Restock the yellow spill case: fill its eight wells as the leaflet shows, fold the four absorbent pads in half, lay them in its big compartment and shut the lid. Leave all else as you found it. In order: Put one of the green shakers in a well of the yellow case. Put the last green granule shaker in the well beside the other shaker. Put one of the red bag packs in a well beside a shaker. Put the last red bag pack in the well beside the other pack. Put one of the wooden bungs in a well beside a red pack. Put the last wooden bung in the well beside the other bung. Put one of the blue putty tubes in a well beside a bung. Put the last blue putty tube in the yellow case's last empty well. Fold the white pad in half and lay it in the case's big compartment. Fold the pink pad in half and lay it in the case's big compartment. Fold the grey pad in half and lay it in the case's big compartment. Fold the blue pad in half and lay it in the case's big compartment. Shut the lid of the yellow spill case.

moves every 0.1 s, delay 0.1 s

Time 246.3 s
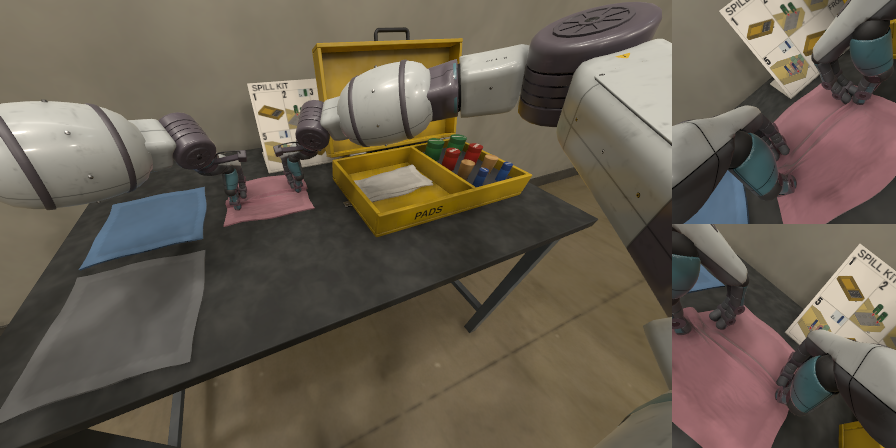C542 R466601411500600501446499584000t523548652i529568653m507561654e583513346 L425603391500600498515498401035t521470654i530414655m506415654e369525269 E478542

hold
Lt500499499
Lm500499501
hold
L500503500
Li499500500
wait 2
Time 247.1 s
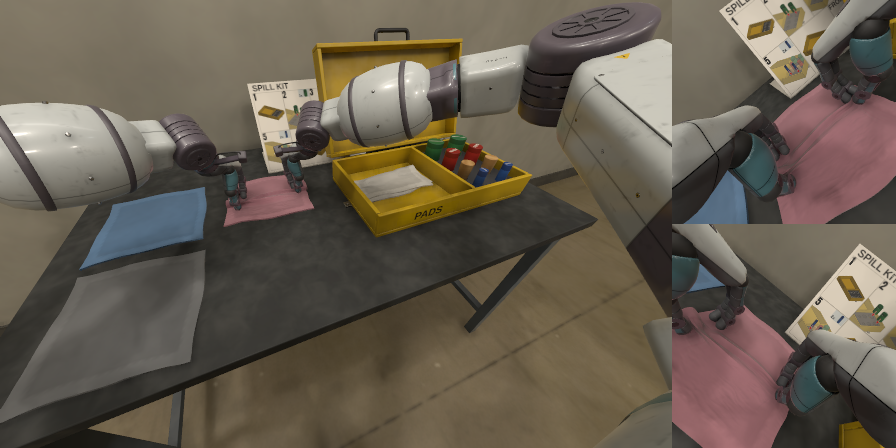C542 R466601411500600501446499584000t523548652i529568653m507561654e583513346 L425603391500600499515499401034t521469653i529414655m506414655e369525269 E478542

hold
Lt500500501
Li500501500
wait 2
Lt500502500i501499500m500498500
Lt500506500i501495500m500494500
Lt500511500i501491500m500489500
Lt500516500i500486500m500484500
Lt500519499i500482500m500482500
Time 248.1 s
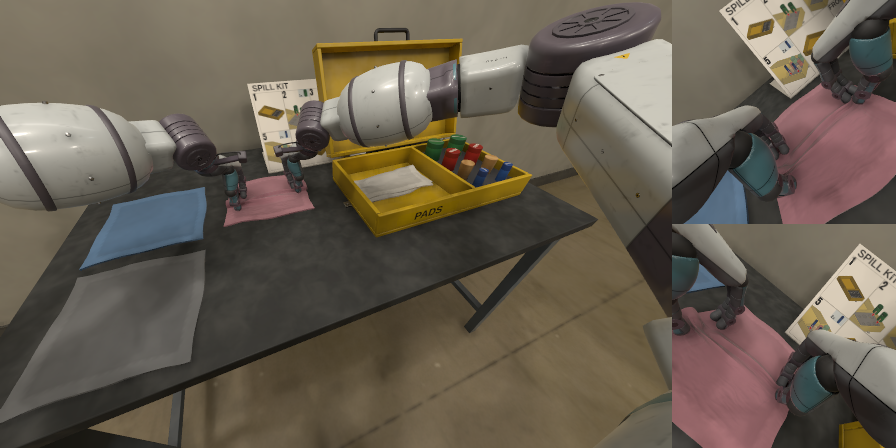C542 R466601411500600501446499584000t523548652i529568653m507561654e583513346 L425603391500600499516499401041t521473653i530411654m506411654e369525269 E478542

Lt501520499i500480500m500480500
Lt501517498i500482499m500483499
Lt501512499i500487499m500487500
Lt500502500i500496499m500494500
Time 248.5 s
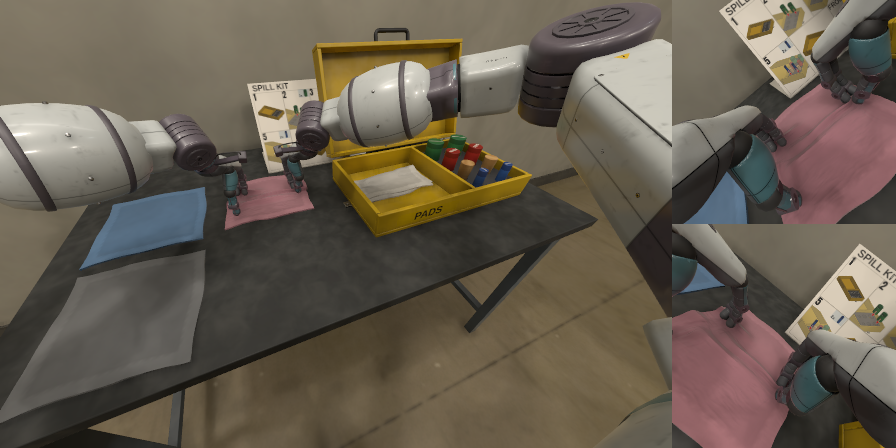C542 R466601411500600501446499584000t523548652i529568653m507561654e583513346 L425603391500600499515499401083t522495653i530391654m506391654e369525269 E478542

Lt500483501i500511501m500507501
Lt501468499i499522500m500513500
Lt502458495i499528499m500517499
L499503501t501469495i500522498m500515499
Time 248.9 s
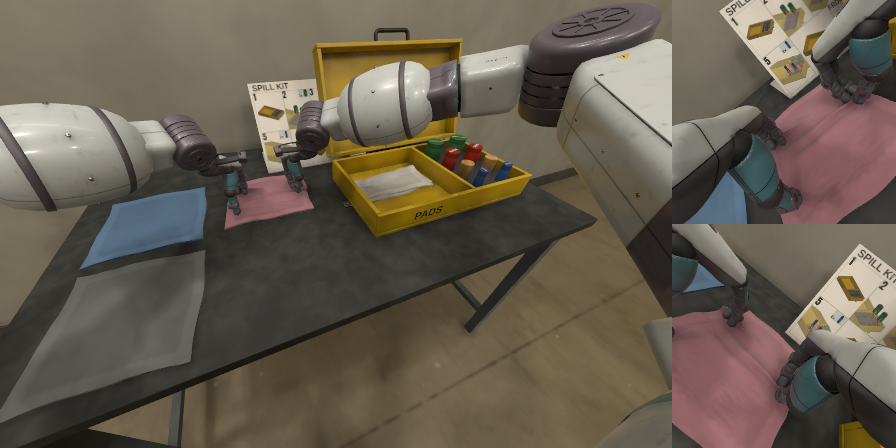C542 R466601411500600501446499584000t523548652i529568653m507561654e583513346 L425603391500600499515499401071t522485653i530395654m506391654e369525269 E478542

Lt500484497i500514498m500513499
Lt499499501i500507499m500510500
Lt499507503i500502501
L500502500t499508503m500505501
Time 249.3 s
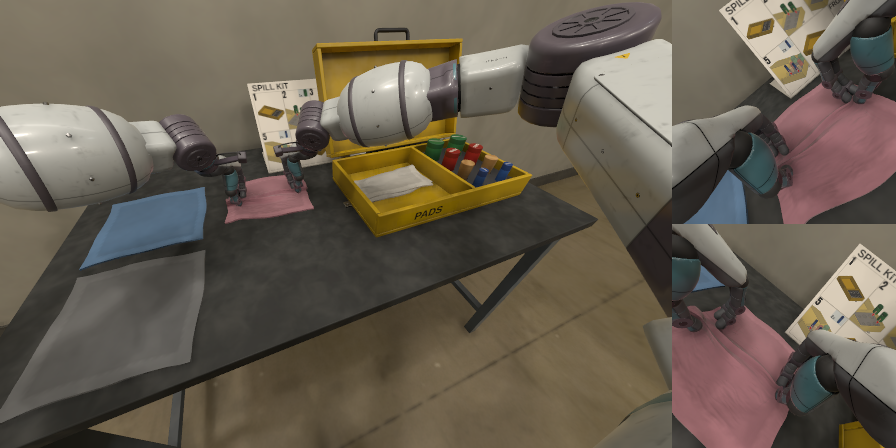C542 R466601411500600501446499584000t523548652i529568653m507561654e583513346 L425604392500600499515499401024t523456649i529416653m506408653e369525269 E478542

Lt499507502
Lm500504500
L500503500t500503501m500504500
Lt500503501i500499500m500503500
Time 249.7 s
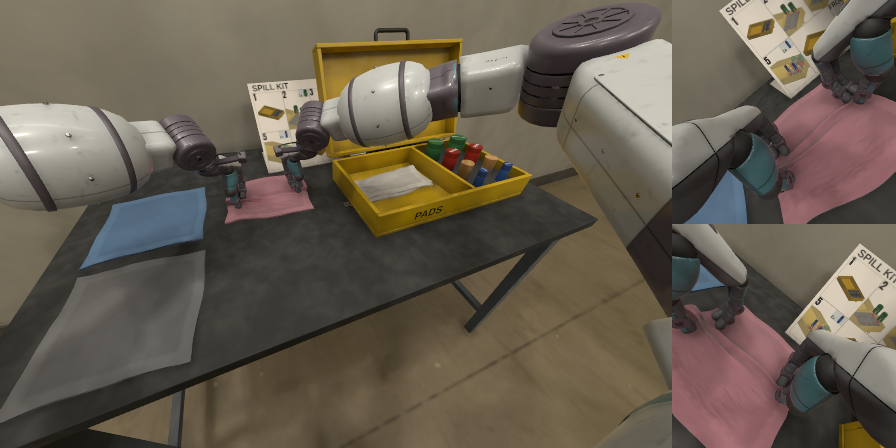C542 R466601411500600501446499584000t523548652i529568653m507561654e583513346 L425604392500600499515499401029t522464652i529416654m506412654e369525269 E478542

Lt500503501
Lt500503501
Li500499501
hold
L500502500t500503500
L500500500501500500500
L500497499502500500500t500502500m500502500
L501494499504500500500
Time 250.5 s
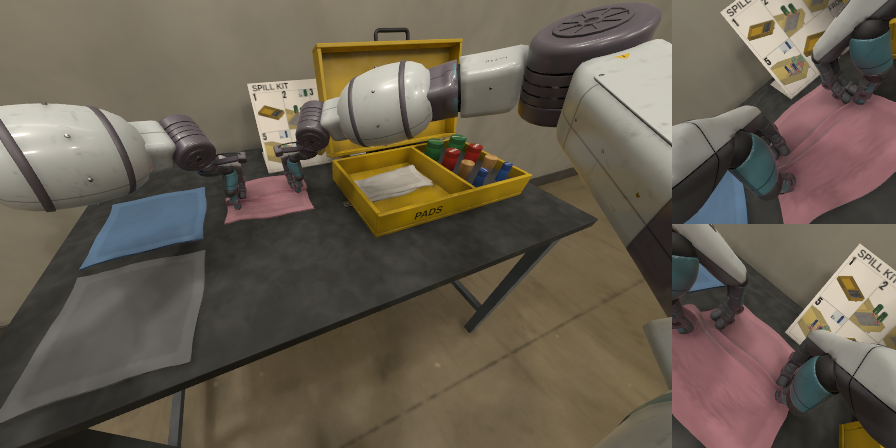C542 R466601411500600501446499584000t523548652i529568653m507561654e583513346 L425603391500600500515500401032t522468653i529416655m506413654e369525269 E478542

L501491499505501501500
L500492499506501501500t500503501i500497500m500499500
L499493498508500501500t500507501i500494500m500495500
L500499497508500501500t500510500i500491500m500492500
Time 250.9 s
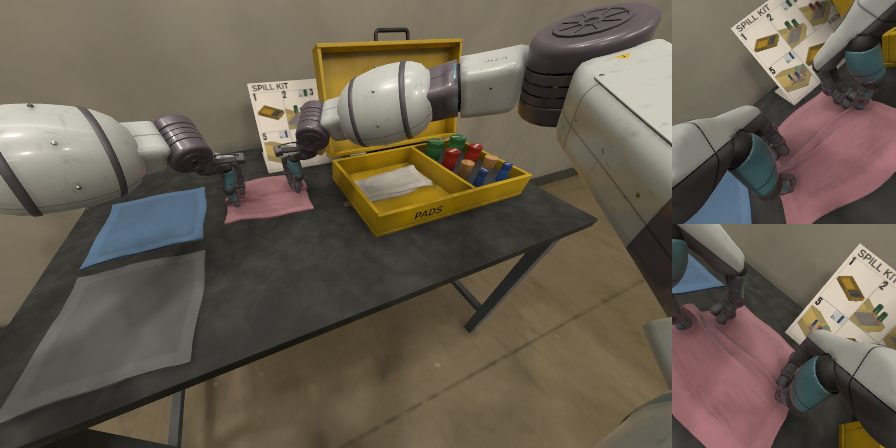C542 R466601411500600501446499584000t523548652i529568653m507561654e583513346 L425600391499600508515508401035t521469653i529414655m506413654e367525266 E478542

L501503497508500501500t500511500i500490500m500490500e494503493
L500506499t500512500i500489500m500489500
L500506501t500512500i500489500m500489500
L500505501i500491500m500491500
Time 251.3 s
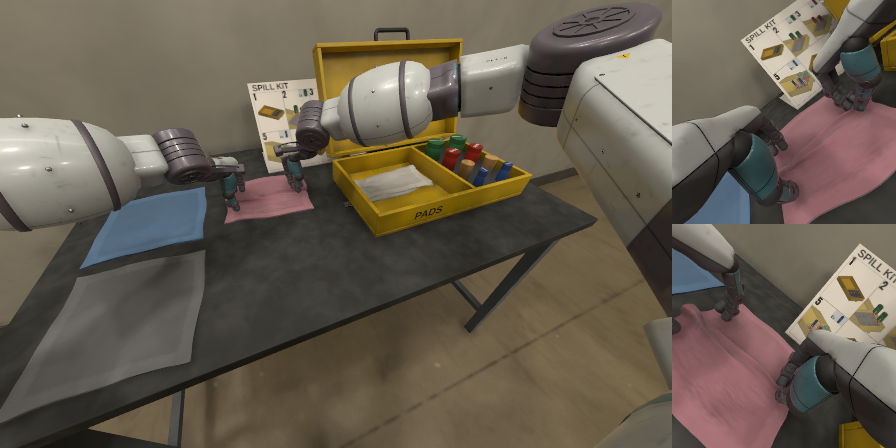C542 R466601411500600501446499584000t523548652i529568653m507561654e583513346 L425600390498599517515517403061t521483653i529401655m506401654e364526263 E478542

Lm500495500
Lt500503500
hold
Lt500502500
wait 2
L500502501
hold
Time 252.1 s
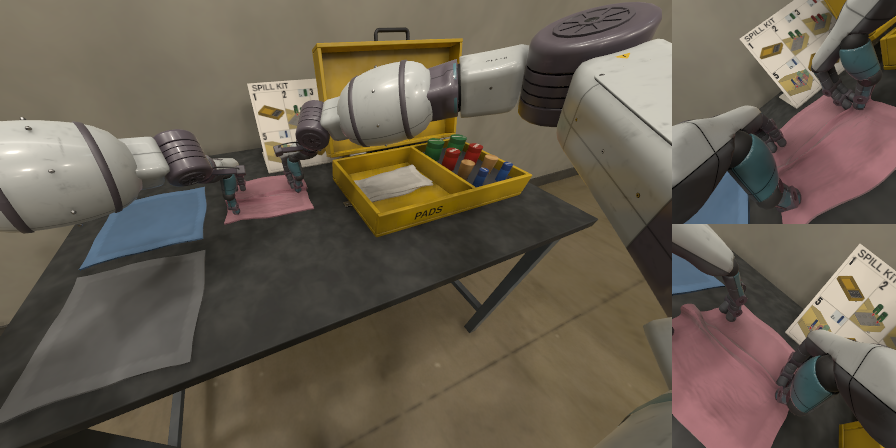C542 R466601411500600501446499584000t523548652i529568653m507561654e583513346 L425601390498599516515517402074t521489653i530394655m506395654e364527263 E478542

hold
hold
L500502499
L501502496
L501502494
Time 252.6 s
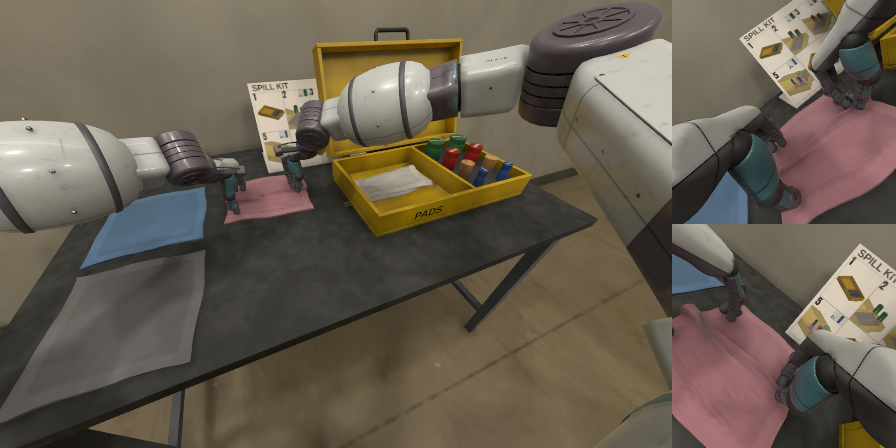C542 R466601411500600501446499584000t523548652i529568653m507561654e583513346 L426601390498599516515517402074t521489653i530394655m506395654e364527263 E478542

L502502492t500502500
L502502491t500503500
L502503491
L503503491t500504500
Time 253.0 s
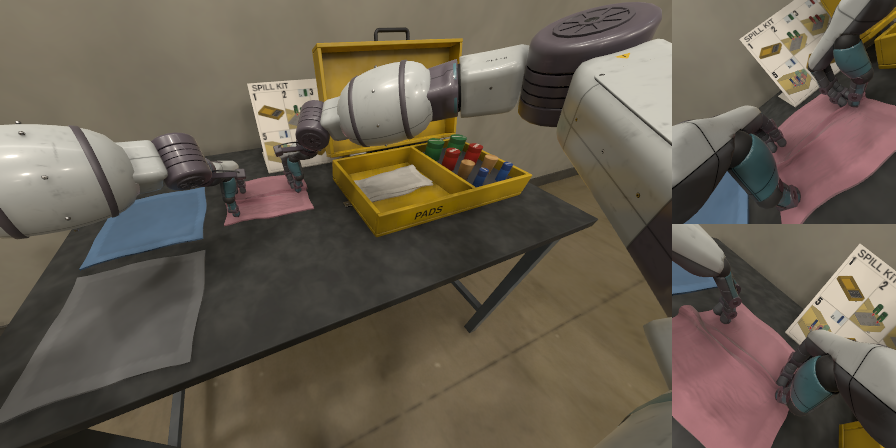C542 R466601411500600501446499584000t523548652i529568653m507561654e583513346 L426601387498599517515517402072t521488653i530394655m506395654e363527262 E478542

L503503491t501505500
L502503492t501507500
L502503492
L502503494t501508500
